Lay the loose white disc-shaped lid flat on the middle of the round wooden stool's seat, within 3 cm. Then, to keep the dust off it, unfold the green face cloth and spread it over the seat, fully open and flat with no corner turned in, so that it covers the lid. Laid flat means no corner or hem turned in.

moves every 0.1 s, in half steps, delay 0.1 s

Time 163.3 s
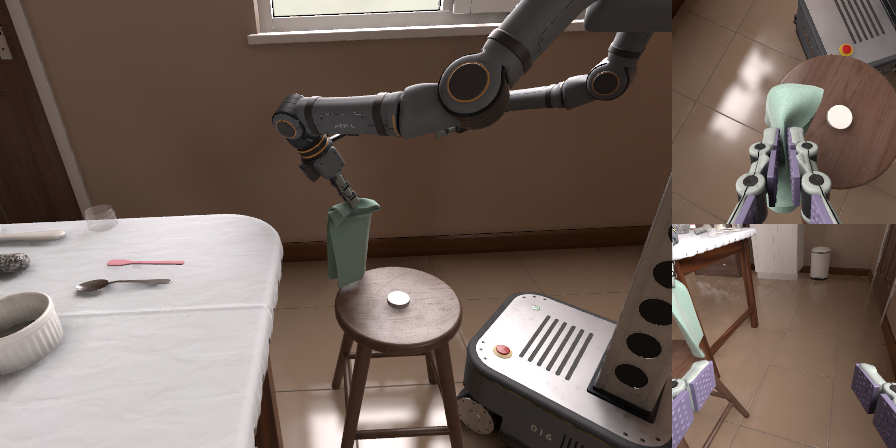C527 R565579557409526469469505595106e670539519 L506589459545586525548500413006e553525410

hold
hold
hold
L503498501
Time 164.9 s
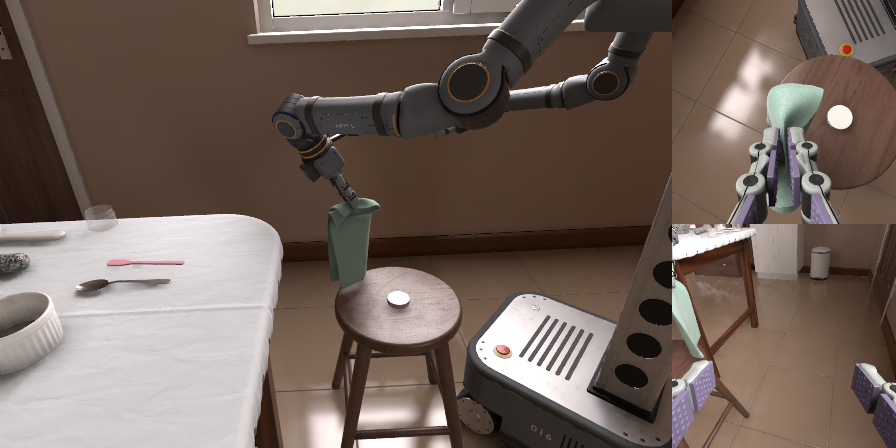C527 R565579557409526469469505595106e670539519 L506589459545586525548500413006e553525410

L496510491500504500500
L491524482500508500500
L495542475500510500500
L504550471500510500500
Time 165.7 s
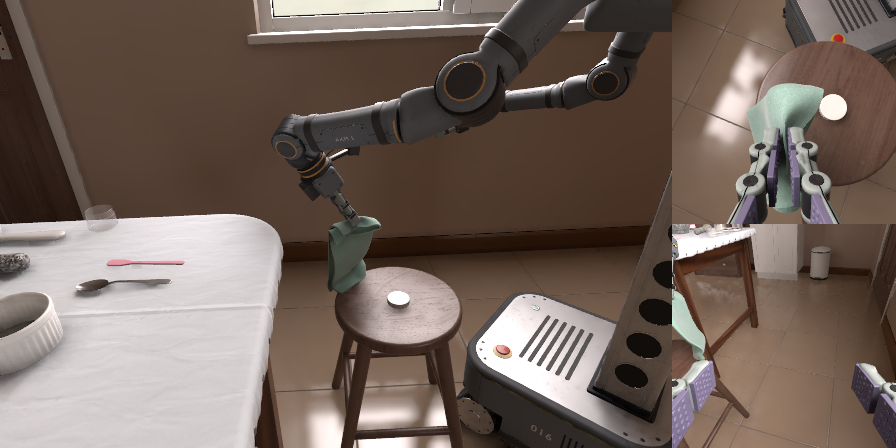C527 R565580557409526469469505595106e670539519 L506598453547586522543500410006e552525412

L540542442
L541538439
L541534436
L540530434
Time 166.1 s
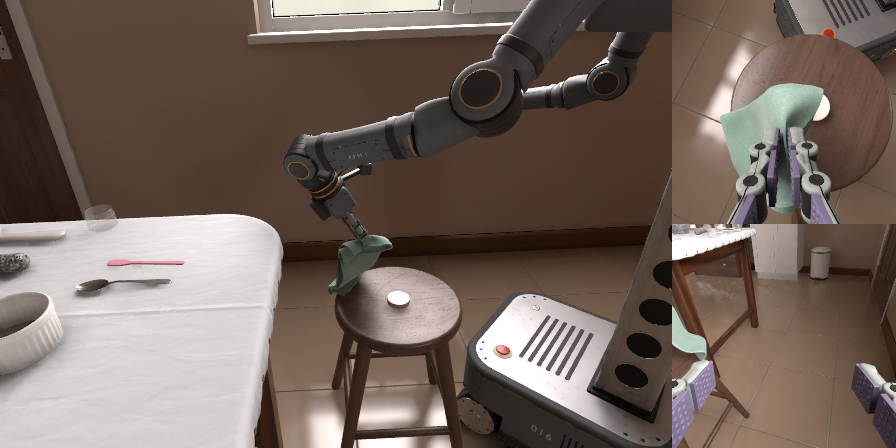C527 R565579557409526469469505595106e669539519 L512606444546586522543500410006e557527405

L540534434500498500500
L539538436498496501500
L536550439498492504500
L534558443496490505500
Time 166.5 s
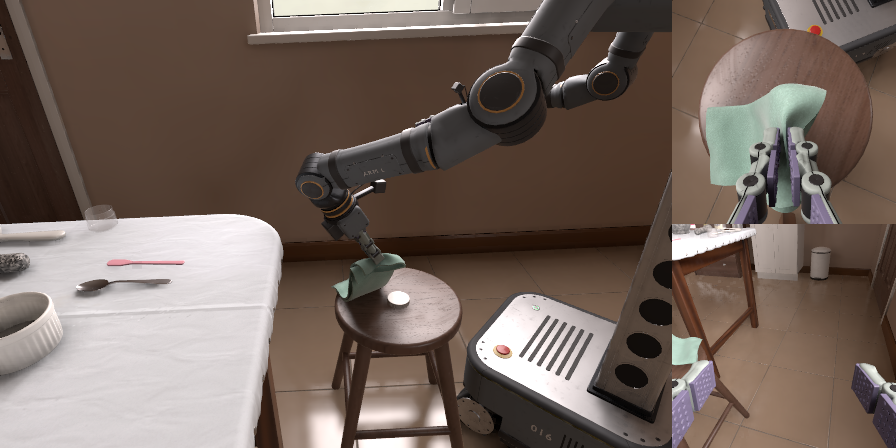C527 R565579557409526469469505595106e669539519 L518611434546586522544500410006e561528396

L532568447496486508500
L529572449496486508500
L528576452494486509500
L526576456494486509500
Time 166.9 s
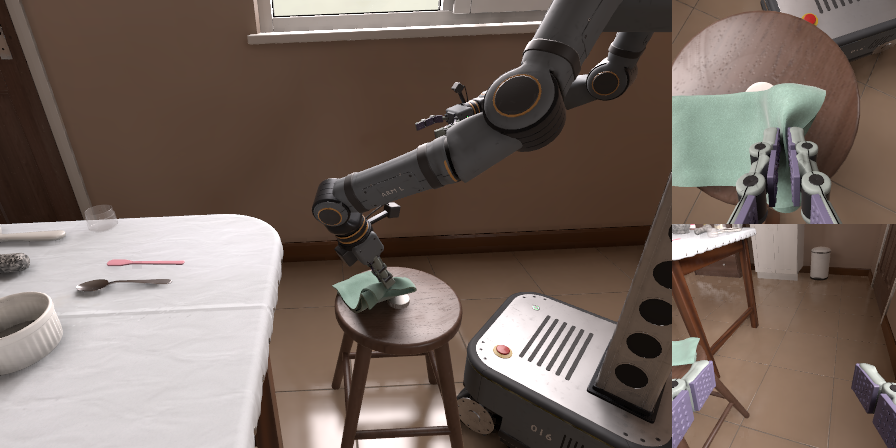C527 R565579557409526469469505595106e669539519 L523621426542588524549500413006e565528392

L525572462494488509500
L522568468494488509500
L518558473496490508500
L515550483496492508500
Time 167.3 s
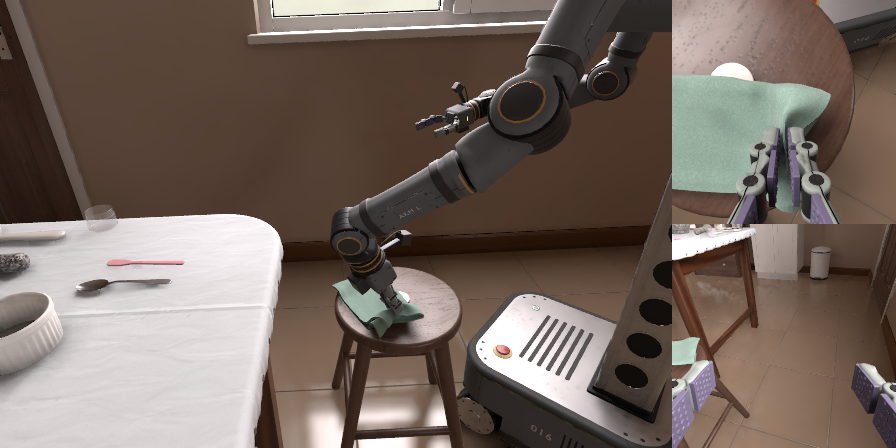C527 R565579557409526469469505595106e669539519 L526633420537590524555499417006e567530394

L509536489
L506522494498498504509
L506510491
L511504488500500500524
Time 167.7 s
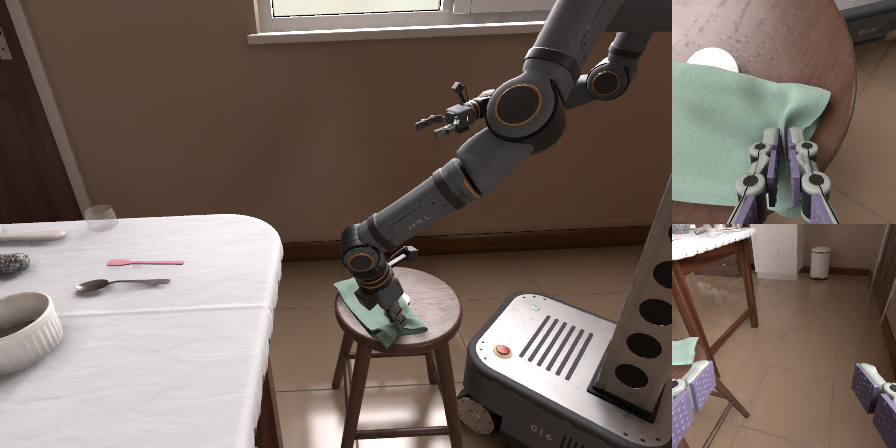C527 R565579557409526469469505595106e669539519 L528640417533591524558500418006e567531397

L515502483
L515500480500500500532
L517500479
L515500480
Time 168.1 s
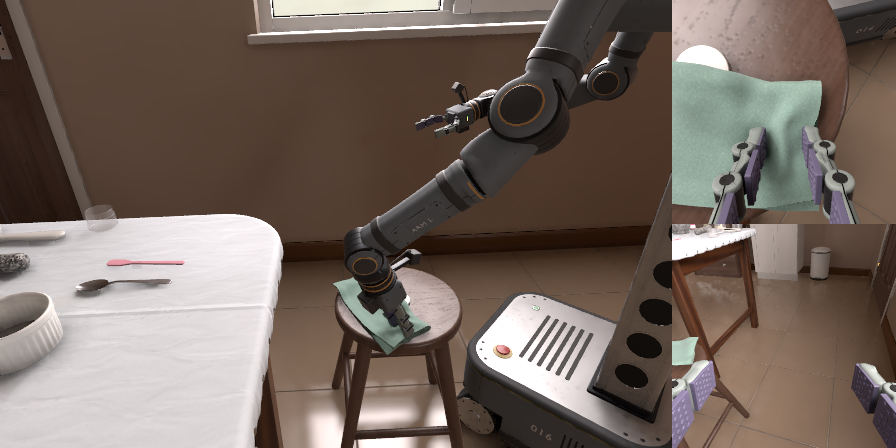C527 R565579557409526469469505595106e669539519 L529640415533591524558500418037e568531395

L513496484
L509492492
hold
L503492498
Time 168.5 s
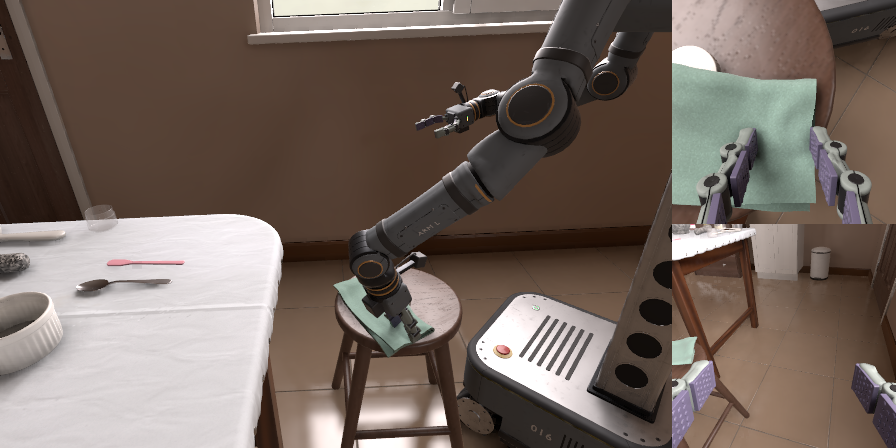C527 R565579557409526469469505595106e669539519 L531640413533591524558500418046e570531392

hold
L502496499
hold
hold
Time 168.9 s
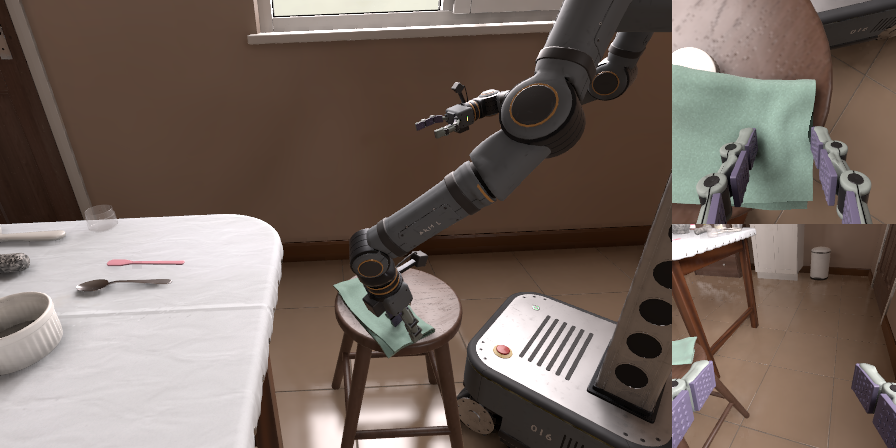C527 R565579557409526469469505595106e669539519 L531639413533591523558500418046e570531391

L500472500500498500500
L500450500500496500500
L499442498500488500500
L499452498502478499500
L496470498504466499500
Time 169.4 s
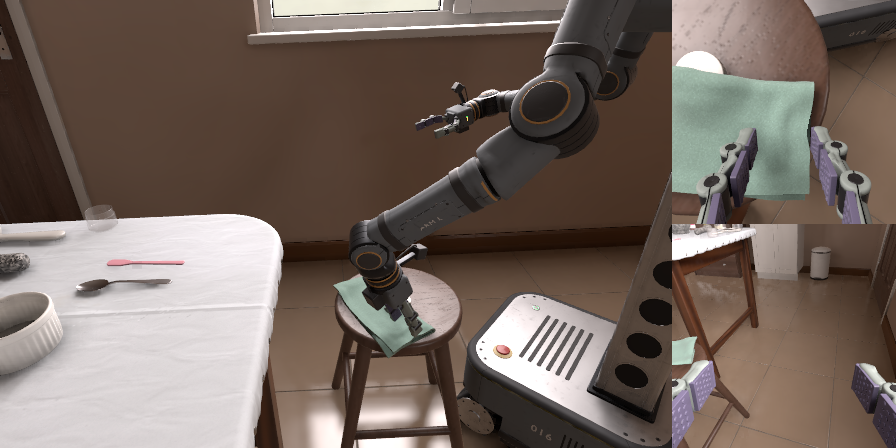C527 R565579557409526468469505595106e669539519 L531633412532592524561500420046e573528383

L492484498506456498500
L489494495506452498500
L489498495506450498500
L489500495506450498500
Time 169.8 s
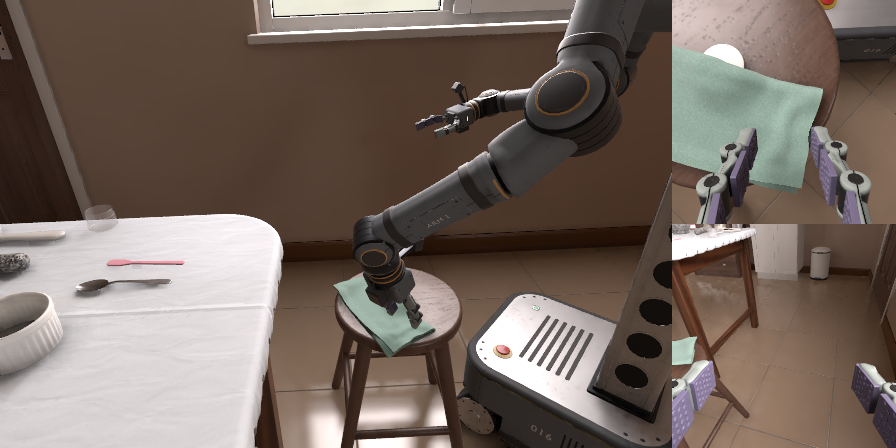C527 R565579557409526469469505595106e669539519 L530631412528591532574501433046e574526380

L489500495504450499500
L489500495504450499500
L489500495504450499500
L489500495504448499500
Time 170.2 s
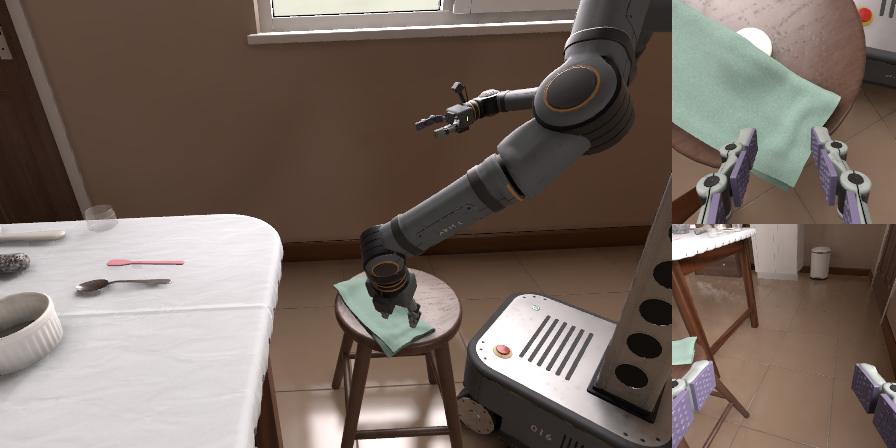C527 R565579557409526469469505595106e669539519 L528631411519590540589501455046e575524377

L488498493504448499500
L487498494504450499500
L488498493506450498500
L489500495506450498500
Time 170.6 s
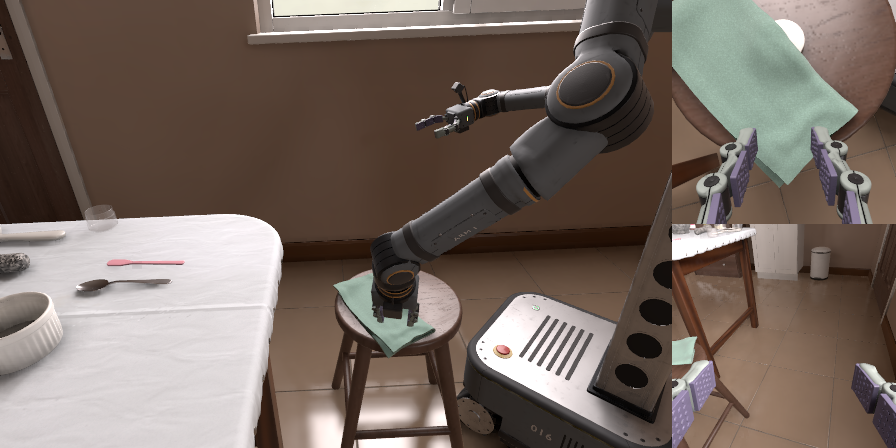C527 R565579557409526469469505595106e669539519 L526631411507589546598501482046e578523373

L489500495504450499500
L489500495506450501500
L488500493504450499500
L488500493504448499500
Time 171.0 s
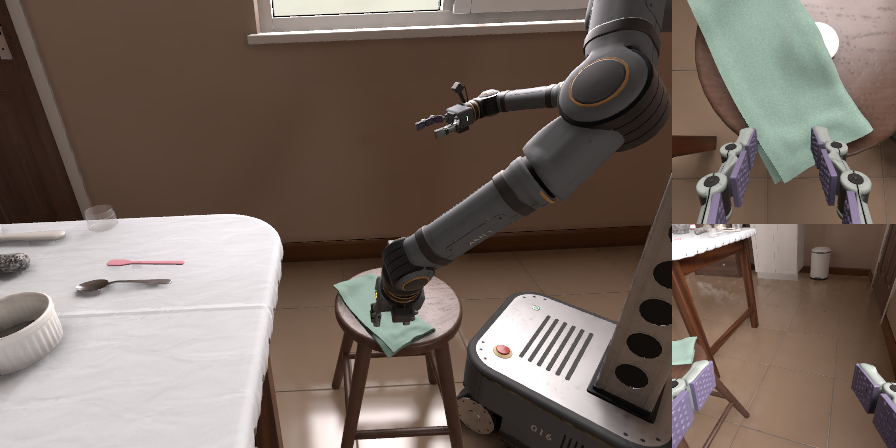C527 R565579557409526469469505595106e669539519 L524632410495587549600501508046e580522371

L488500493504452499500
L492498496504464499500
L498498497
hold
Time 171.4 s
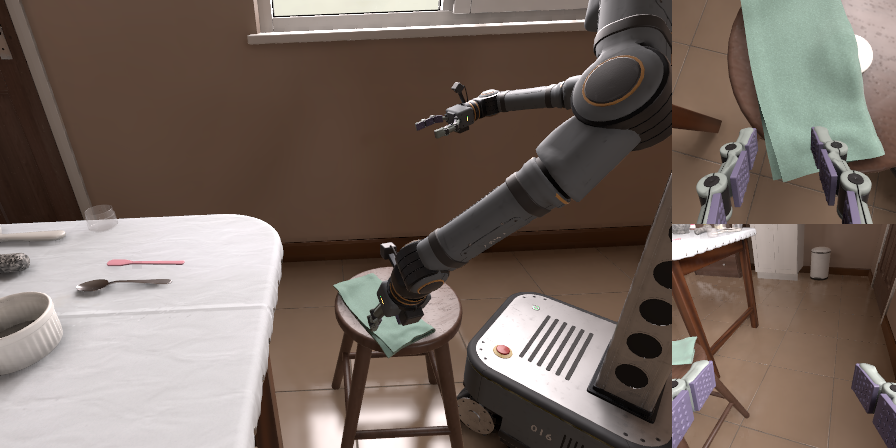C527 R565579557409526469469505595106e669539519 L522632409484586548594500533046e583521369

hold
hold
L489520502499508503500
L477540506499516503500
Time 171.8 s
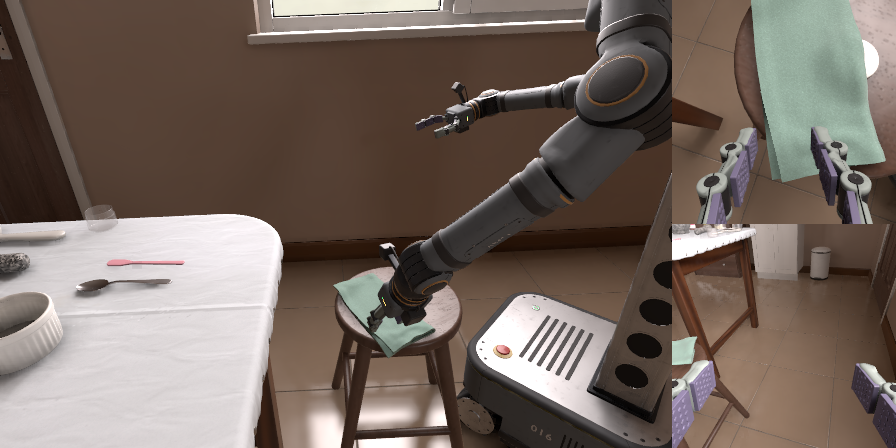C527 R565579557409526469469505595106e669539519 L522632409482586548593499537046e583521369

L476550507499518503500
L483544507498516501500
L493528504
L499514503498504501491
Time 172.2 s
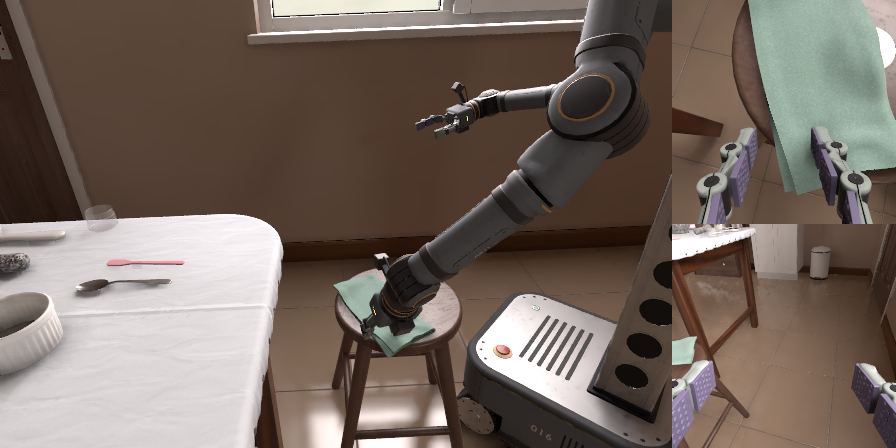C527 R564580557409527469469505595106e669539519 L518638409484585550596500529046e579527378

L506504501
L509498503500500500482
L512498504
L514498503500500500487
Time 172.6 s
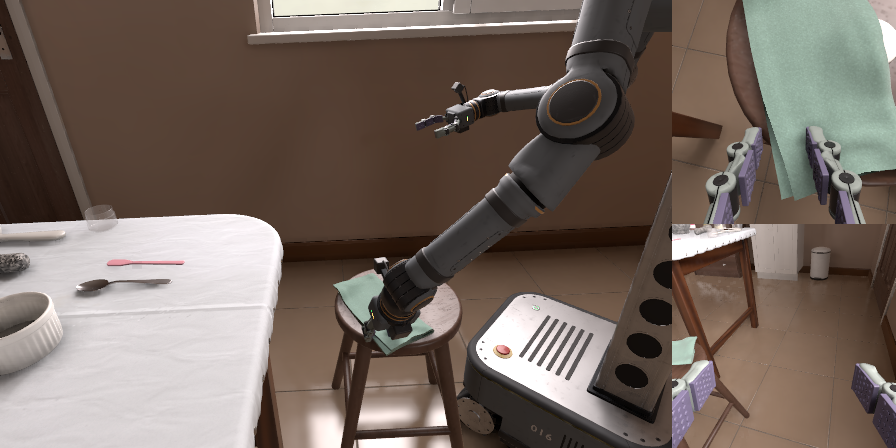C527 R565579557409526469469505595106e669539519 L519640410485586549596501527031e578528381

L515500504
L515500504500500500490
L515500504500500500491
L515500504500500500493
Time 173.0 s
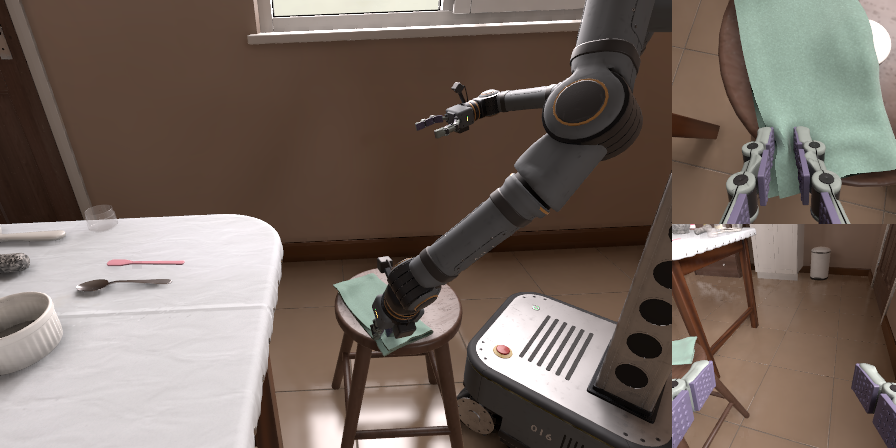C527 R565579557409526469469505595106e669539519 L521640411486586549596500527010e580528379

L515500504
L516502506
hold
L509500503
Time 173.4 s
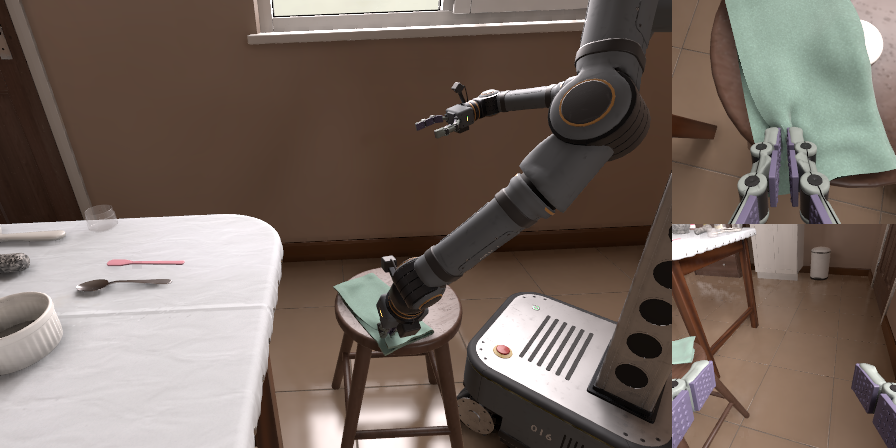C527 R565579557409526469469505595106e669539519 L523640411486586549596500527004e582528379

hold
L503498501
L503484501
L506468501
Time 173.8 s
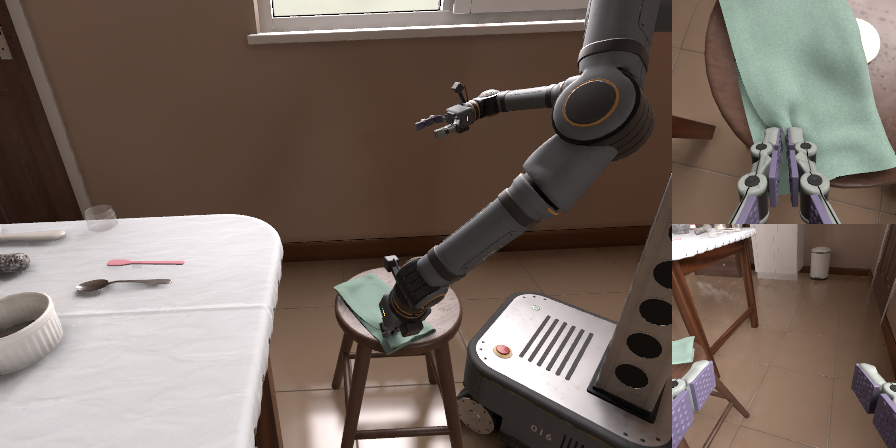C527 R565579557409526469469505595106e669539519 L524640412486586549596500527004e582528378

L509454503
L512446507
L517442510
L521442513
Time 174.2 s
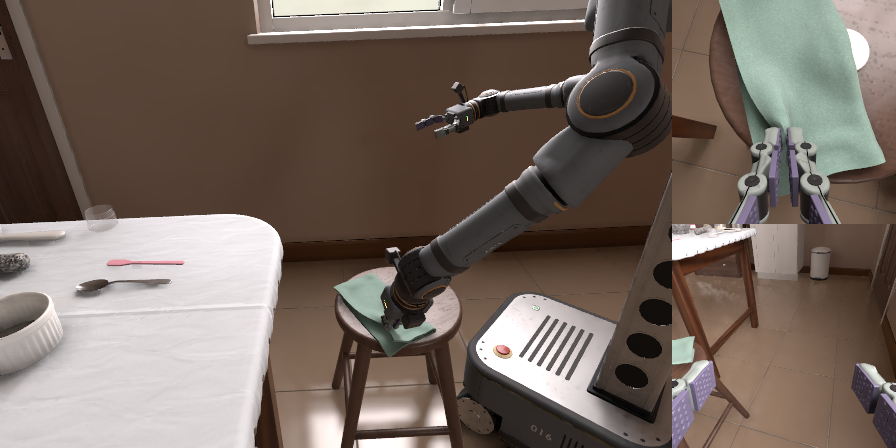C527 R565579557409526469469505595106e669539519 L525635412486586549596500527004e584524372

L517456510
hold
L505488504
hold
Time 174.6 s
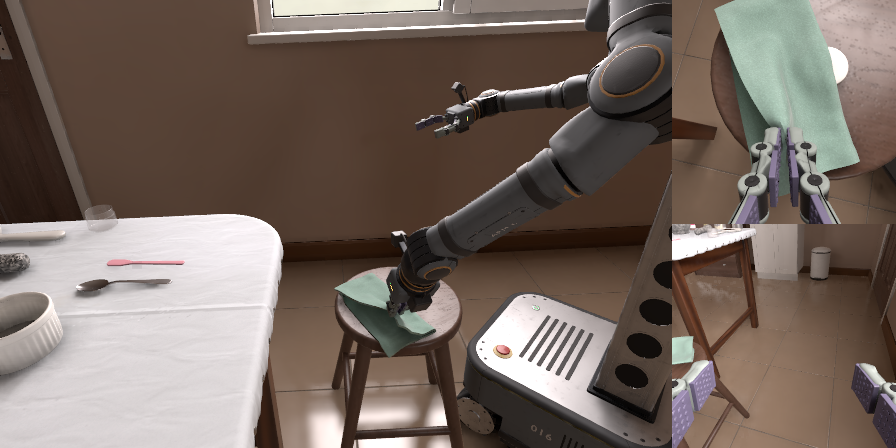C527 R565579557409526469469505595106e669539519 L527628413486586549596500527004e585518366

hold
hold
L524484515
L547470526
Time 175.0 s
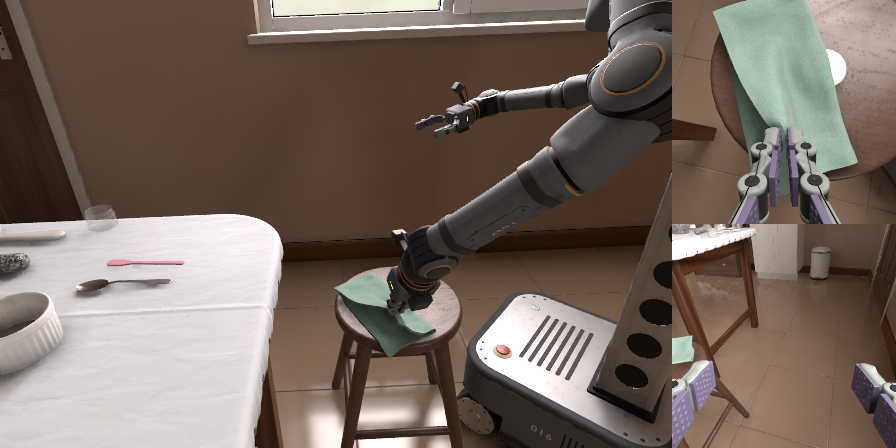C527 R565579557409526469469505595106e669539519 L527628414486586549596500527004e585518365

L567460539
L578460544
L583468548
L584480550
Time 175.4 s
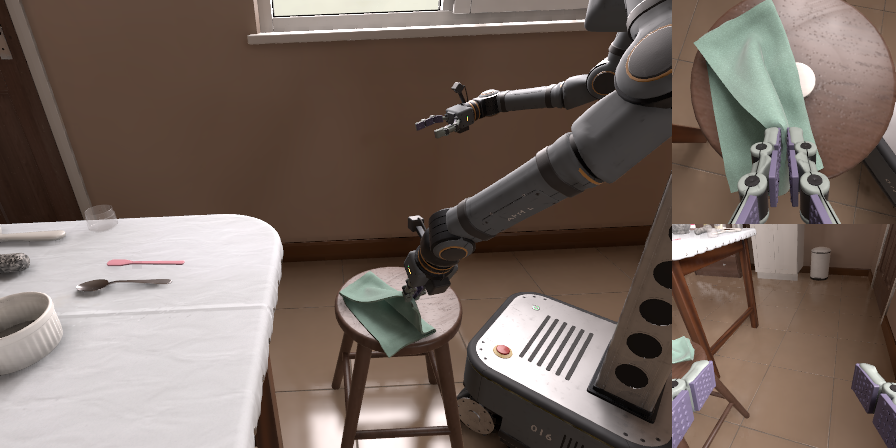C527 R565579557409526469469505595106e669539519 L537622419485586549596501527004e588513361

L584498550
L581514549
L578532544
L570546540
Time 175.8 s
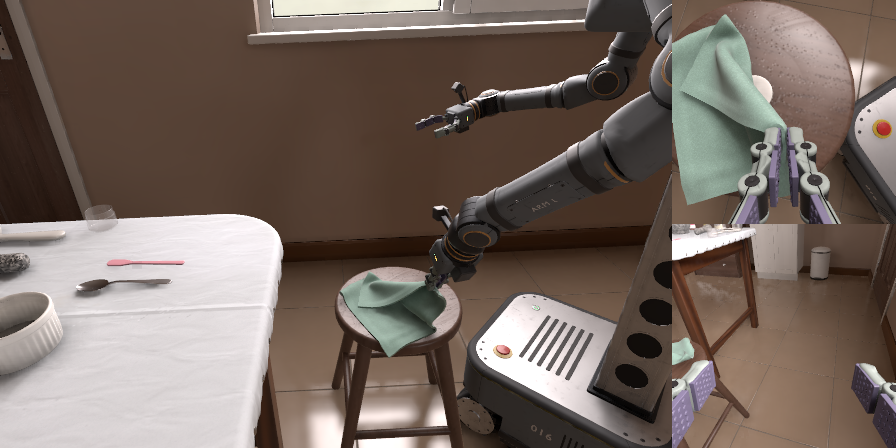C527 R565579557409526469469505595106e669539519 L551623427485586549596501528004e600515362

L554556531
L543560524
L531560518500500500500
L526558514
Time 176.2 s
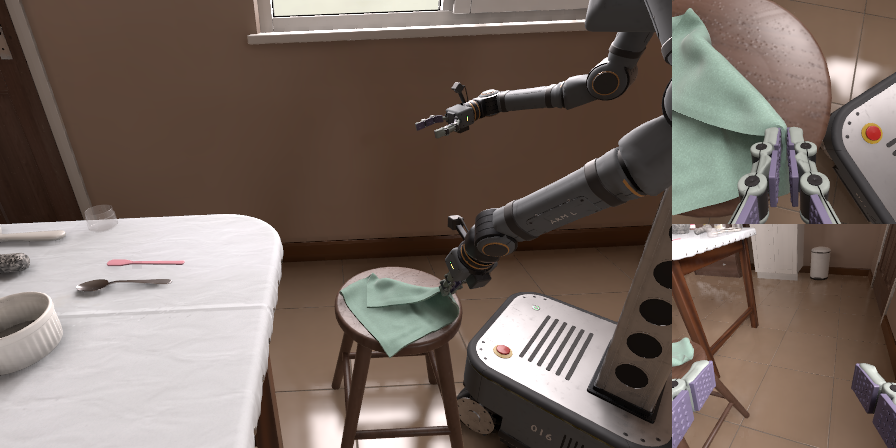C527 R565579557409526469469505595106e669539519 L558631431485586549596501527004e608521368

L518542509
L511522505500500500515
L506508501
hold
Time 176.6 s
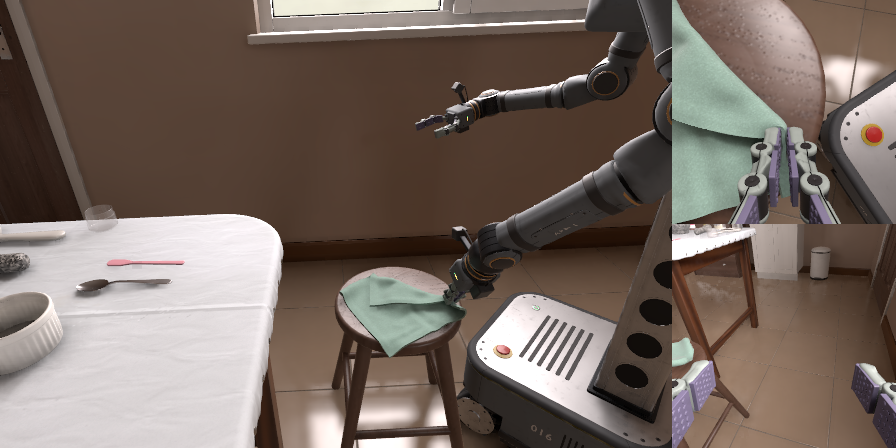C527 R565579557409526469469505595106e669539519 L560638433485586549596501527004e610526374

hold
hold
hold
L503498501500500500504
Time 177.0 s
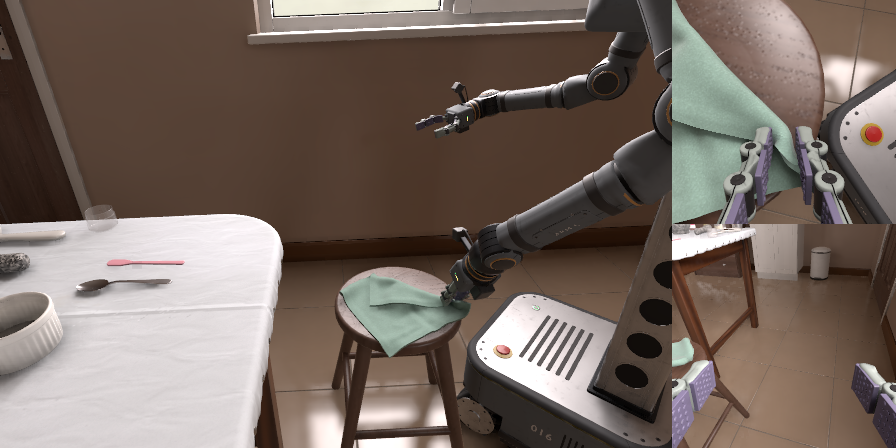C527 R565579557409526469469505595106e669539519 L560638433485586549596501527019e611526374

L511498505
L521496510500500500504
L533496517
L539494519500500500506
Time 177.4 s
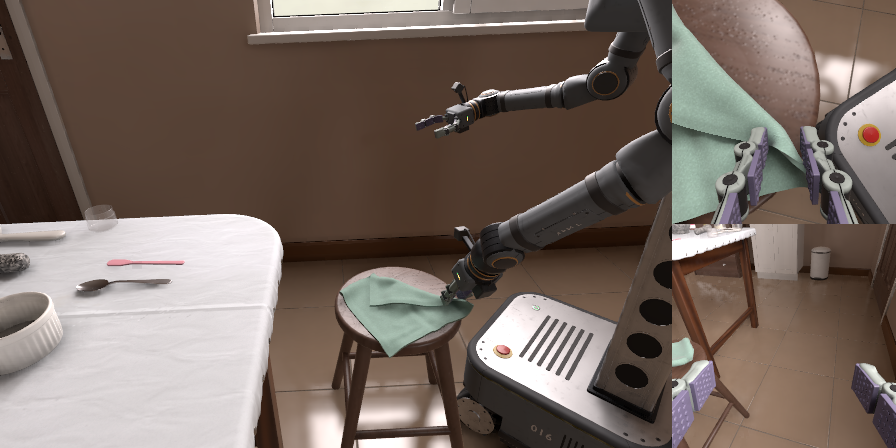C527 R565579557409526469469505595106e669539519 L563638434485586549596501528027e613526375

L544488523
L542478523500500500513
L526456517
L500436507
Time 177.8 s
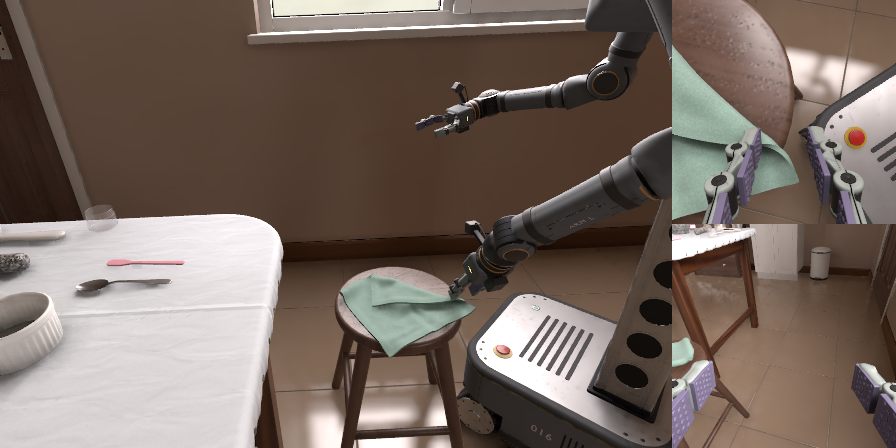C527 R565579557409526469469505595106e669539519 L569636437485586549596501528044e617526375

L462440497
L427456491
L398478489
L383490487
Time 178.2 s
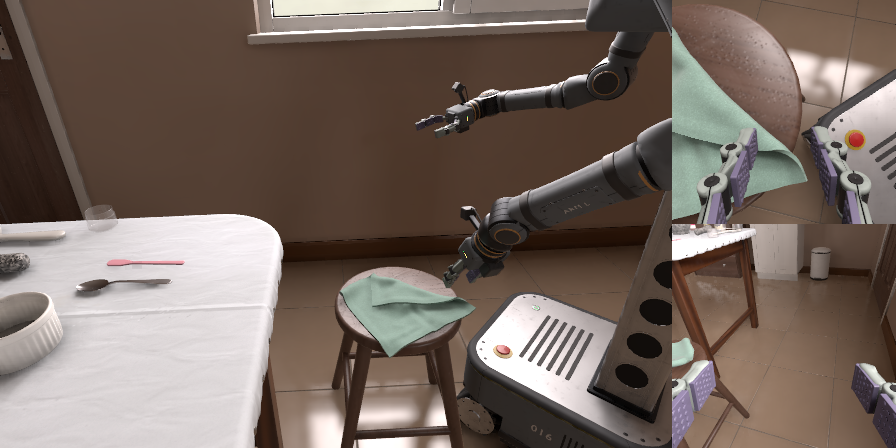C527 R565579557409526469469505595106e669539519 L563628437485586549596501528046e615522370

L376494484
L372496485
L372496485
L372496485
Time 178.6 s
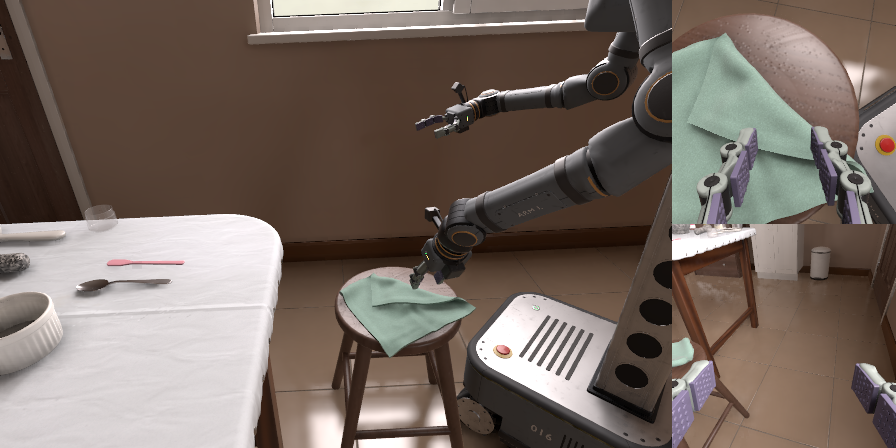C527 R565579557409526469469505595106e669539519 L544627435486586550596500527046e601523369

L372496485
L379496485
L411496490
L449496493
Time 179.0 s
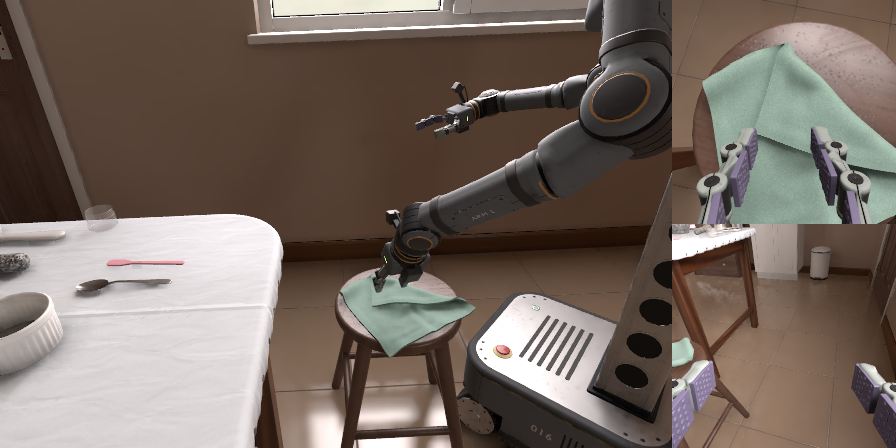C527 R565579557409526469469505595106e669539519 L524627433486586550596500527046e587525373

hold
hold
hold
hold
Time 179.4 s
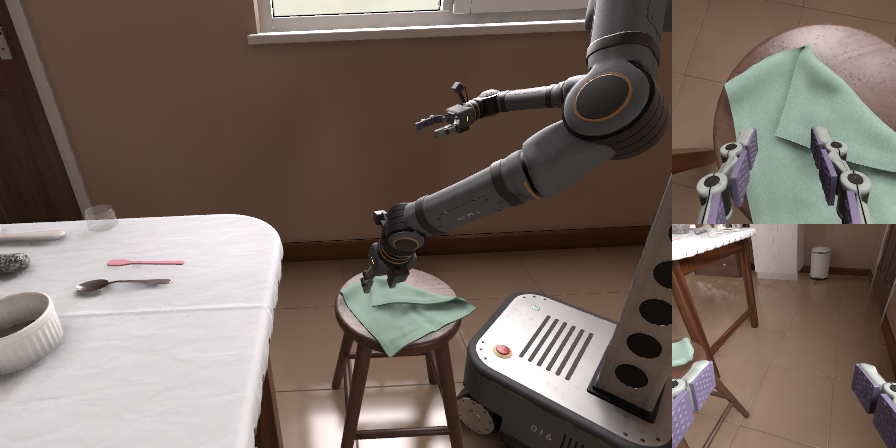C527 R565579557409526469469505595106e669539519 L520627432486586549596500527046e584526375

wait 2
L491522518
L479544533
L478562539
L483564533
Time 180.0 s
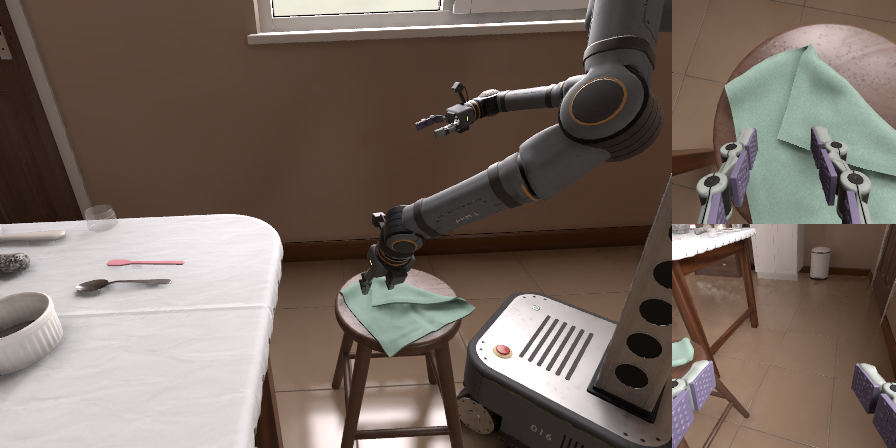C527 R565579557409526469469505595106e669539519 L519629434485586549596501527046e583528379

L493554519
L498540508
L501524502
L503512501500500500491
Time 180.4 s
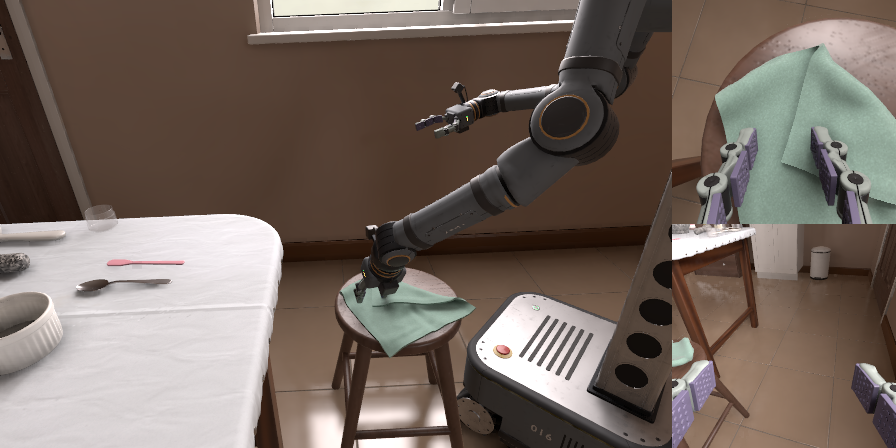C527 R565580557409526469469505595106e669539519 L516639438486586550596500527046e580534390

L506504501
L509500503500500500482
L512498504
L514498503500500500490
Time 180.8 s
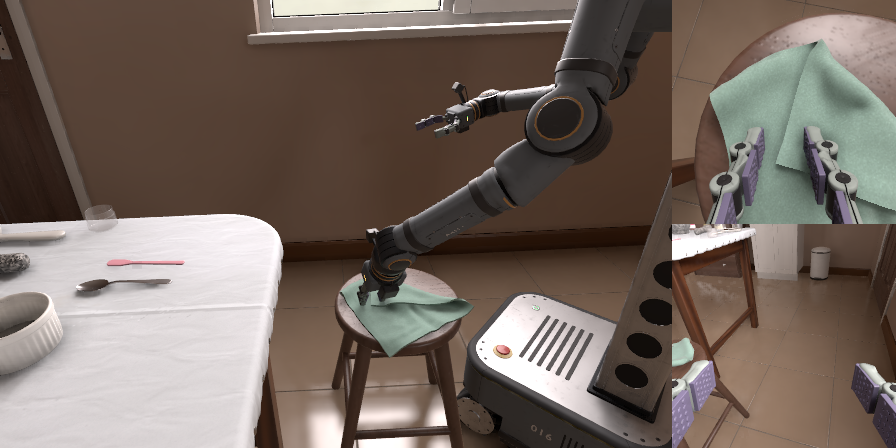C527 R565579557409526469469505595106e669539519 L517640438486586550596500527028e580534391

L516500502
L516500502500500500490
L515500504498500501491
L515500504498500501493
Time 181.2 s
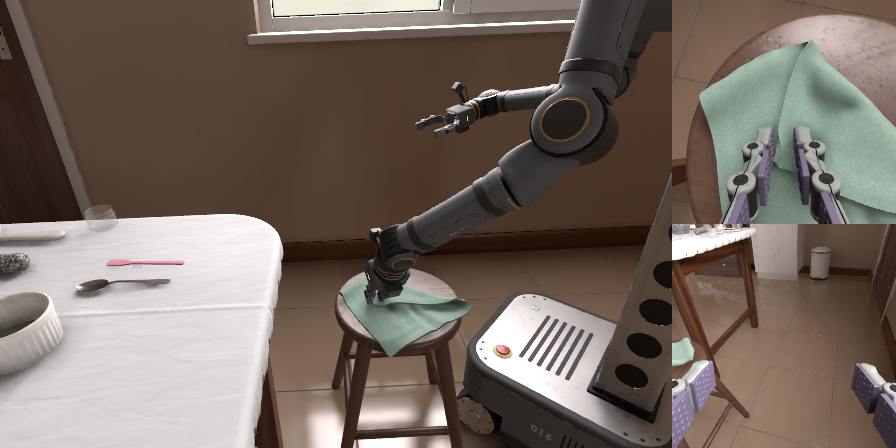C527 R565579557409526469469505595106e669539519 L519640439486586550596500527013e582534391

L515500504
L515502504
L512502504
hold
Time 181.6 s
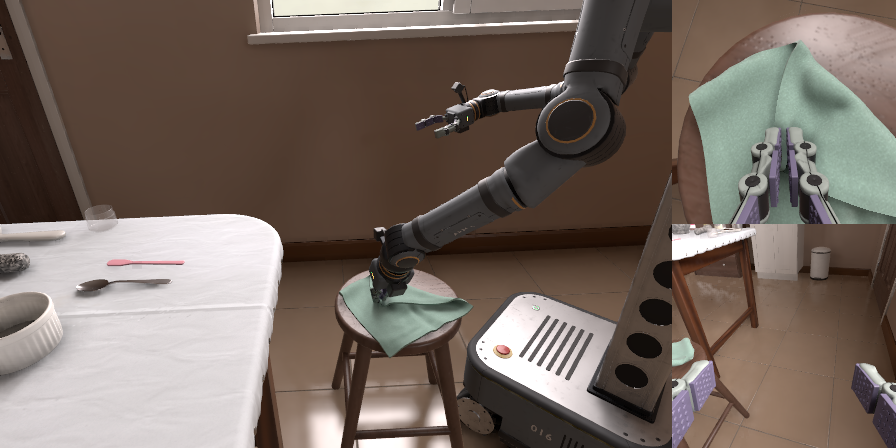C527 R565579557409526469469505595106e669539519 L521640440486586549596501527004e583534390

hold
L506498501
L508484504
L510468508
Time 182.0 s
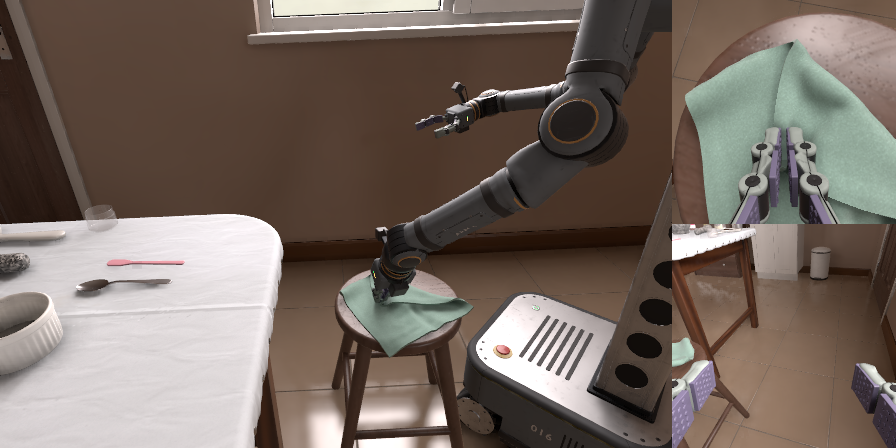C527 R565579557409526469469505595106e669539519 L522640440485586549596501527004e584535390

L514452514
L517446518
L514458514
L509474511
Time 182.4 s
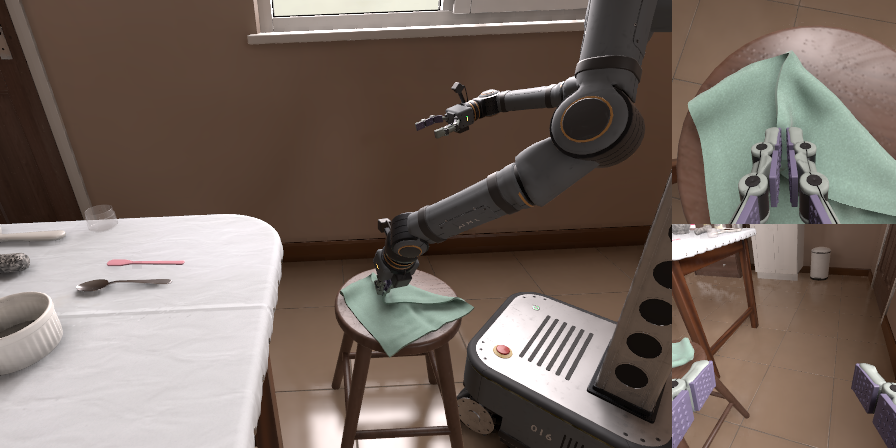C527 R565579557409526469469505595106e669539519 L523635442486586549596501527004e587533385

hold
hold
hold
hold
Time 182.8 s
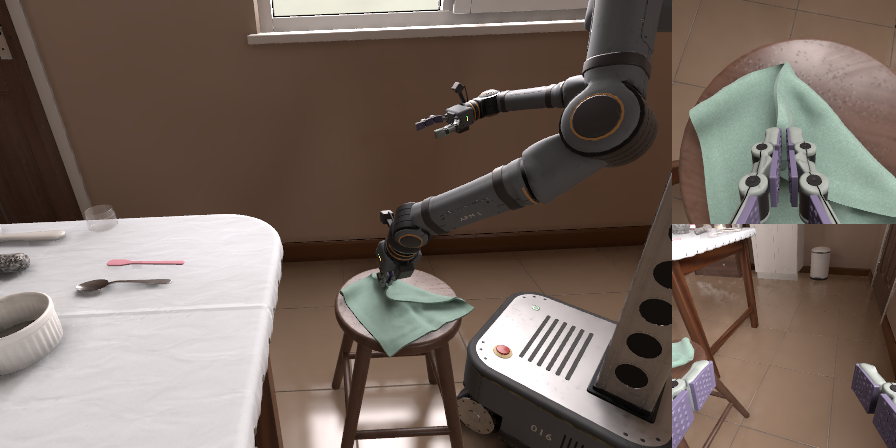C527 R565579557409526469469505595106e669539519 L524632443486586549596500527004e588532383

L514490522
L527482544
L539476565
L545478574
L546488575
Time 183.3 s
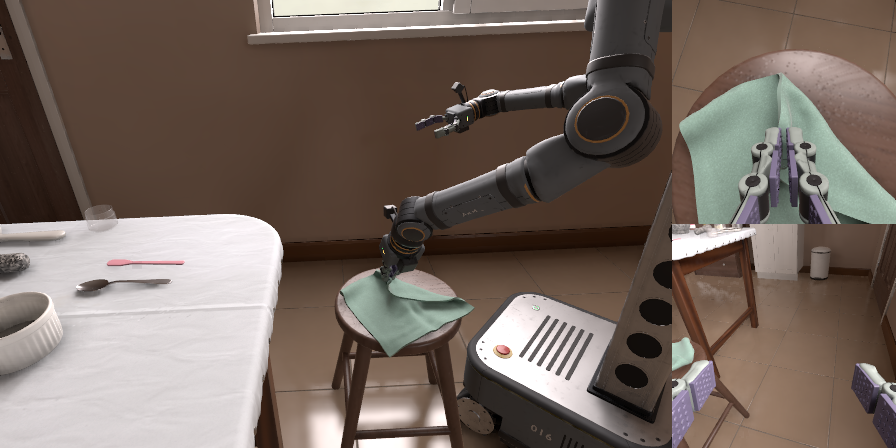C527 R565579557409526469469505595106e669539519 L527630448486586549596500527004e590533384

L546500575
L543514575502500499500
L541524571
L536530560
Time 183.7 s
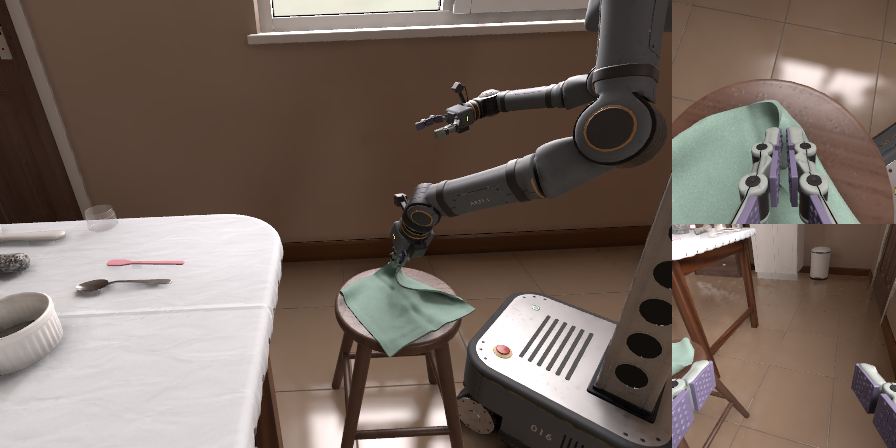C527 R565579557409526469469505595106e669539519 L534630459486586549596500527004e597536390

L532532551
L526532543
L523530535
L517522525
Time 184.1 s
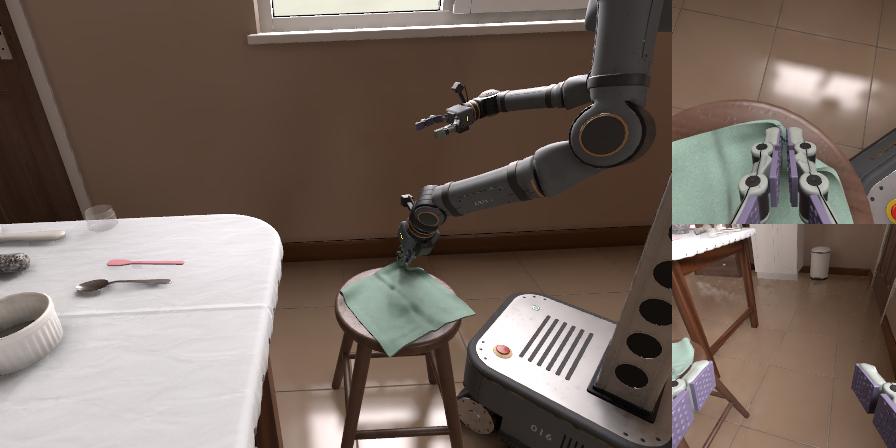C527 R565579557409526469469505595106e669539519 L539635468486586550596500527004e600539399

L510512515500500500516
hold
hold
hold
